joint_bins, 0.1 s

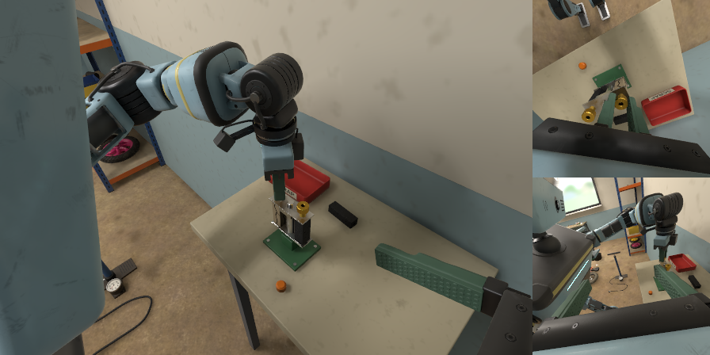R joints 88 33 -10 114 -55 89 -19, 390 -139 325, -20 94 -29, 98 21 0, 110. L joints 132 33 -85 96 -79 100 -146, 517 147 153, 1 0 -100, 50 86 0, 21. Torso joints 366. Base. Camera 303 -190 541, 37 65 -67, 84 -54 -7

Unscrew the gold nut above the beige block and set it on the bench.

128 128 128 128 128 128 128 255 130 128 126 128 129 126 153 0 128 128 128 128
